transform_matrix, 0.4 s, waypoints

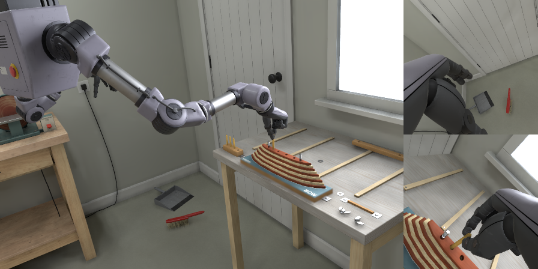R 572 -548 151, 3 1 -100, 100 -8 3, 0, tips 14 40 124, 21 56 125, 5 45 63, -12 42 56, -28 40 51. L 460 354 294, 1 0 -100, -100 1 -1, 96, tips 15 12 123, 26 -105 124, 5 -106 125, -16 -106 122, -39 -100 104. Base. Camera -502 -1165 661, 69 63 -36, 64 -76 -13
right matrix: 0.079 0.996 0.034 0.572 0.997 -0.079 0.007 -0.548 0.010 0.033 -0.999 0.151; gripper: 0.000; thumb: 0.014 0.040 0.124; index: 0.021 0.056 0.125; middle: 0.005 0.045 0.063; ring: -0.012 0.042 0.056; little: -0.028 0.040 0.051
left matrix: -0.014 -1.000 0.008 0.460 -1.000 0.014 0.003 0.354 -0.003 -0.008 -1.000 0.294; gripper: 0.096; thumb: 0.015 0.012 0.123; index: 0.026 -0.105 0.124; middle: 0.005 -0.106 0.125; ring: -0.016 -0.106 0.122; little: -0.039 -0.100 0.104
base: 0.000 0.000 0.000

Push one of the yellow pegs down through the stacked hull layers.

right matrix: 0.080 0.996 0.032 0.571 0.997 -0.080 0.008 -0.547 0.010 0.031 -0.999 0.145; thumb: 0.018 0.050 0.121; index: 0.020 0.047 0.121; ring: -0.012 0.043 0.056; little: -0.028 0.041 0.051
left little: -0.040 -0.100 0.104
